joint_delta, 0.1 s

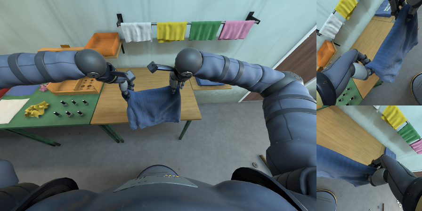R joints 81 35 -74 123 58 -102 84, 469 -90 1186, -10 1 -100, 99 -7 -10, 5, tips 14 41 122, 21 61 125, 4 62 124, -13 58 122, -27 58 109. L joints 104 49 -99 126 71 -69 61, 462 119 1186, -10 3 -99, -93 36 10, 3, tips 18 -42 122, 21 -61 126, 4 -59 125, -13 -54 121, -28 -56 109. Torso joints 857. Base. Head -3 54. Camera 122 -3 1558, 58 -3 -81, -5 -100 0

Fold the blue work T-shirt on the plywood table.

R504498504500506494500495t503512495i500490497m500496499r500499500l500500500 L503501505501507496497497t499486494i500512496m500505498r500501500l500500500 T478 B500500500 E500500
